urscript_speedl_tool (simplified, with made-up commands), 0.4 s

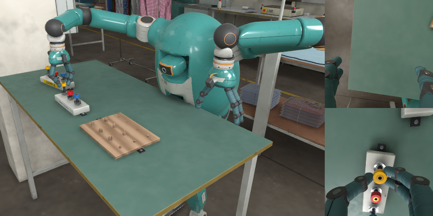R -428 443 1168, 1 100 -1, 64 0 77, 18, tips 0 -18 146, 12 17 147, -12 17 147. L 182 392 801, 0 100 0, -74 0 67, 126, tips 0 75 145, 12 -74 147, -12 -74 147. Camera 531, 1 43 90, 100 -2 0

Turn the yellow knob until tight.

right: speedl(in_tool([0.004, -0.001, 0.000, 0.01, 0.00, 2.08]), a=5)
right: rq_move(252)
right: set_thumb([0.000, 0.016, -0.010])
right: set_index([0.000, -0.019, -0.008])
right: set_middle([0.000, -0.011, -0.007])
left: speedl(in_tool([0.000, 0.000, 0.000, 0.00, 0.00, 0.00]), a=5)
left: rq_move(0)
left: set_thumb([0.000, 0.000, 0.000])
left: set_index([0.000, 0.000, 0.000])
left: set_middle([0.000, 0.000, 0.000])
